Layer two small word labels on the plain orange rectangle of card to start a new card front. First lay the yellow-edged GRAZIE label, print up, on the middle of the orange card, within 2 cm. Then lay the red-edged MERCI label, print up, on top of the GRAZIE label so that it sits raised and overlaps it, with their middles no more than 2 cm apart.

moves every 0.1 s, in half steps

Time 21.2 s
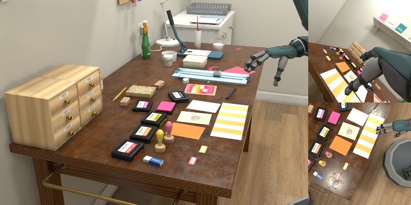C524 R593603538453588493412452495096t515488623i521606624m504606625e606490543

hold
Rm500498500
Ri498500500m500481499
Ri496500500m500456485
Ri495500500m501446462
Rm502460457
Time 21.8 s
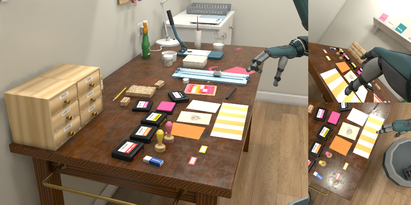C524 R593603538453588493412452495080t515488623i517606624m505560608e606490543

Ri498500500m502484470
Rm501496488
Rm500499494
Rt500501500i500499500m500500495
R491500493496500498500t500512501i500489501
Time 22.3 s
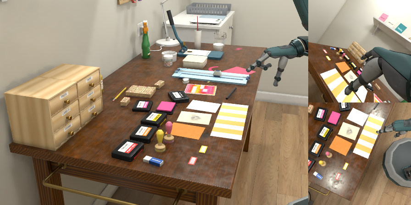C524 R593603538453588493412452495071t515488623i516605624m506544576e606490543

R475500482488502495500t500513501i500487501
R456502470481504492500t500513499i500486495
R441504459477504490500t500511493i500486487
R432502452475504488500t500513485i500487484
R430502450473506488500t501510485i501490489
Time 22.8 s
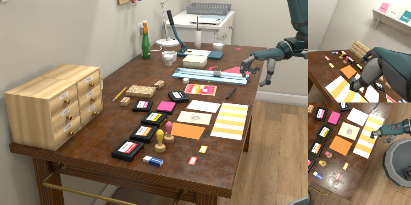C524 R580604528459589478409460506033t516513614i516578610m506544574e607484539

R430502450471508486500t501511489i501490495
R432504450469510483500t500506497i499502500
R430502450469512483500t500506498i500497498m500500499
R430502450469514483500i501496499m500499500
R430504450471514484500m500500501
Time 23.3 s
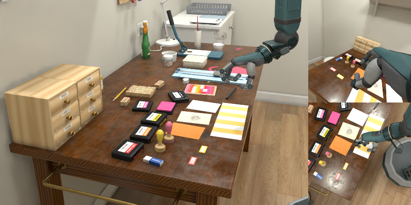C524 R562605514468585457406477525020t516522606i517571607m506543574e608480533

R432504450473514484500t500502500m500500501
R432506452475514484500
R432508452477512486500i500498500
R437510457481512488500t501506498i501492498m500500497
R447510464483510489500t501500500i499500500m500500499
